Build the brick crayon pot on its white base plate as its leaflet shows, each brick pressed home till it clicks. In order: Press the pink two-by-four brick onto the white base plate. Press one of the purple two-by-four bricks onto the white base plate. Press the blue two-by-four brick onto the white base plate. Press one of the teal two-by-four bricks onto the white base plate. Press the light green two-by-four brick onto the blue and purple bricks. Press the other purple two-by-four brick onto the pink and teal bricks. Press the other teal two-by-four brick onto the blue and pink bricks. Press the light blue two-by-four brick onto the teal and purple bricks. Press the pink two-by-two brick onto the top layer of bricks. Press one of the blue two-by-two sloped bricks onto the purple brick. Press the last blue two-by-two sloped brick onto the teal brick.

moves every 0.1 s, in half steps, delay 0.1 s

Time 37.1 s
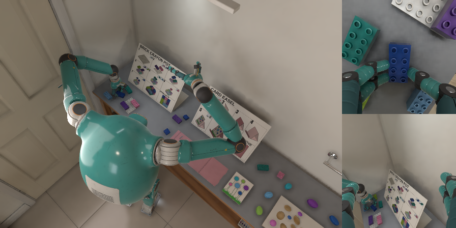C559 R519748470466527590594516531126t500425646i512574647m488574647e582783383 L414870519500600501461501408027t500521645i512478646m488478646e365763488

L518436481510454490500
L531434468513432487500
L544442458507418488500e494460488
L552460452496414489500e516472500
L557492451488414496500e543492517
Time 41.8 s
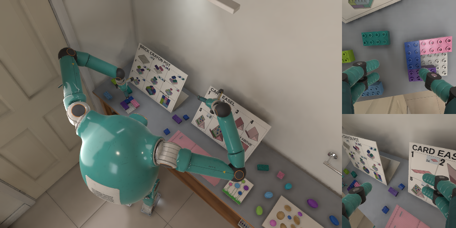C559 R558794446490574567593531479077t500450646i512544647m488544647e580795348 L424851511504597524536521409065t500542645i512460646m488459646e360748483

R583572438465544505500t500505500i500492500m500492500 L425434594516564518500i500499501
R585568435467548506500t500501500i500498500m500498500 L427442590508556522500
R588558432469550503500t500504500i500499500m500499500 L441452573507546521500
R590552429472550503500t500505500i500498500m500498500 L457470550506536518500
R595544430475550503500t500503500i500501500m500501500 L479486526506520512500
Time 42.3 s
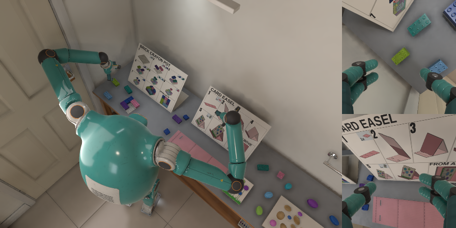C559 R582813426509591541572523434068t500455646i512540647m488540647e576795336 L406834534505594533482533408066t500542645i512459647m488459646e350744475

R599538431479548504500t500501500i500501500m500501500
R604530432482544503500
R608524433485538506500 L501502498500500500500
R608524436488534506500
R610528437489534507500
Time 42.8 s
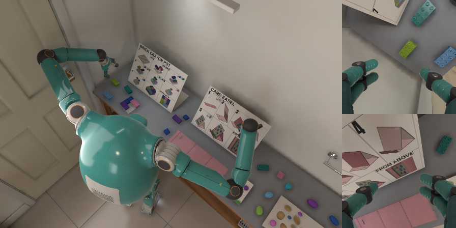C559 R613822404515597518534512407066t500458646i512541647m488541647e575793332 L404833536504594535475535409066t500542645i512459647m488459646e350744475

R610536440491532508500
R606546444490530510500
R596566451490528512500
R584584457491528511500
R561602469491524511500
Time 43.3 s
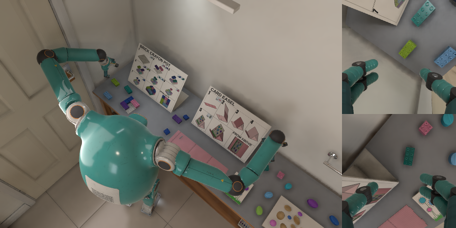C559 R638836389507600507508506401066t500458646i512541647m488541647e578792340 L405833536504594535475535409066t500542645i512459647m488459646e350744475

R541610481491518511500
R522594495492512507500
R509568502496506502500
R500534503
R499510502
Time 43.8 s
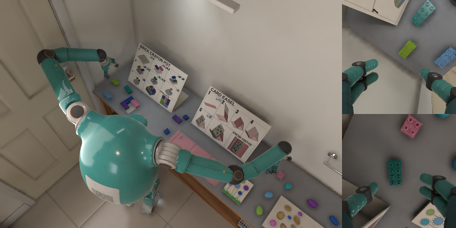C559 R645859386499600500495500400066t500458646i512541647m488541647e579799351 L405833536504594535475534409066t500542645i512459647m488459646e350744475

R502502501
R502502501
hold
R500504503t500504500i500496500m500496500
R505526507500502500500t500512500i500488500m500488500
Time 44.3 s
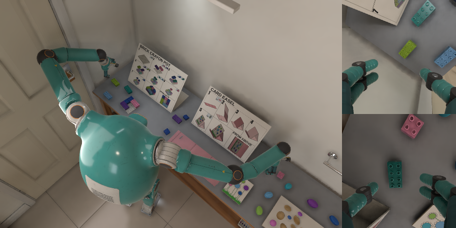C559 R645860386500600500495500400065t500458646i512541647m488541647e579799351 L405833536504594535475535409066t500542645i512459647m488459646e350744475

R510552510t500512500i500488500m500488500
R510558510t500512500i500488500m500488500
R507552508498502499500t500512500i500488500m500488500
R505534504t500503500i500498500m500498500
R502518501500500500500t500507498i500495499m500495499
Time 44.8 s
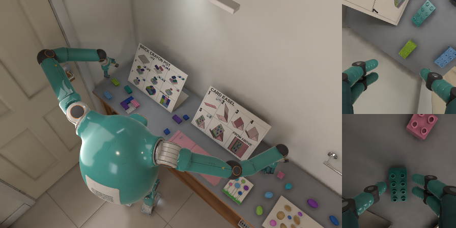C559 R647873388500600500494500400032t500475646i512524647m488524647e579803360 L405833536504594535475534409066t500542645i512459647m488459646e350744475

Rt500501500i500499500m500499500
Rt500506499i500495499m500495499
Rt500509498i500493499m500493499
Rt500512496i500491497m500491497
hold
Rt500511496i500491497m500491497
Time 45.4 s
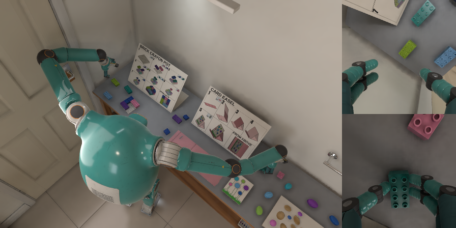C559 R647874388500600500494500400027t500478645i512522646m488522646e579804360 L405833536504594535475535409066t500542645i512459647m488459646e350744475

Ri500491498m500491498
hold
hold
R500468500500494500500
R499434502501488498500
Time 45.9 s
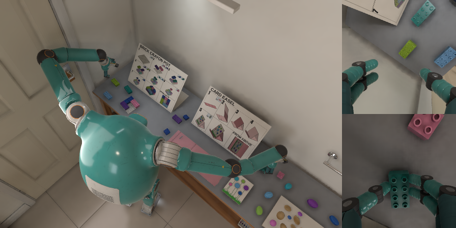C559 R647873388500600500494500400027t500478645i512522646m488522646e579803359 L405833536504594535475534409066t500542645i512459647m488459646e350744475

R496402502503474497500
R490382500503462497500e507446449
R483370502504452495500
R475372506504442495500
R457384512504426495500
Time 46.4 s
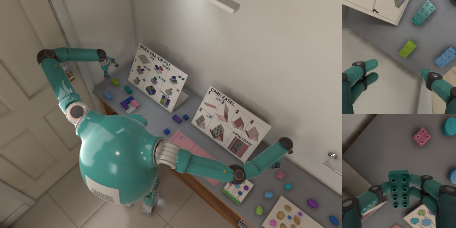C559 R644839389504600504534502406027t500478645i512522646m488522646e580789345 L404833536504594535475534409066t500542645i512459647m488459646e350743475

R441394516503412493500
R424426521503406490500
R412460524502402488500
R401494531499400489500
R394516536499400489500 L500500500
